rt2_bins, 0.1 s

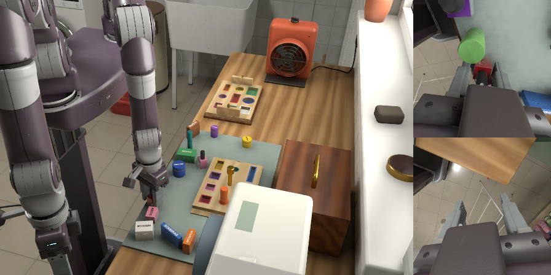R 234 -470 1062, 0 0 -100, 57 -82 0, 60. L 247 -104 885, 0 0 -100, 92 -39 0, 37. Base. Camera 635 -853 1722, -23 77 -60, 95 30 1

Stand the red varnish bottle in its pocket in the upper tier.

0 128 128 128 128 128 128 92 128 128 128 128 128 128 254 128 128 128
